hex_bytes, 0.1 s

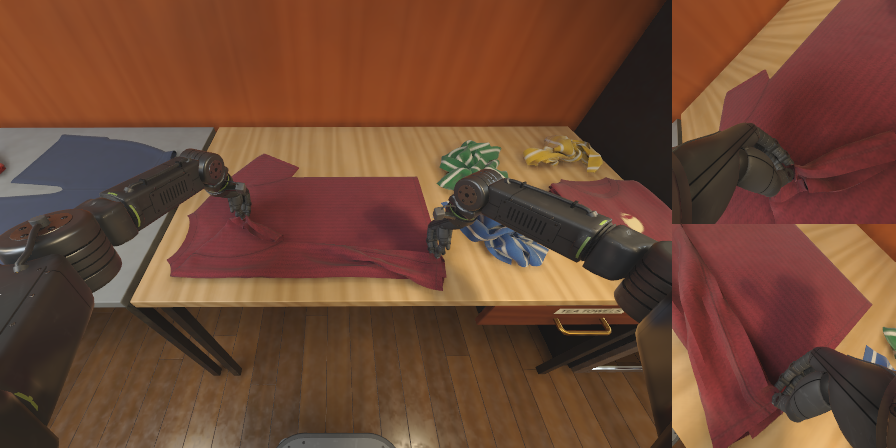R 247 567 398, 1 85 -52, -21 51 83, 1, tips 14 36 103, 18 50 105, 3 49 105, -11 48 102, -24 50 92. L -252 563 520, 0 96 -29, -19 -29 -94, 0, tips 12 -38 102, 18 -49 105, 3 -48 105, -10 -47 102, -23 -48 92. Base. Head 0 49. Camera 1380, 0 75 66, 100 0 0

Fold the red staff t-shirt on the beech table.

800800800800800800DBF8027E880580080080080080E807800800800800800800800800800800800800E057FC8148038008008008008008008008008008007F1800800800800800800
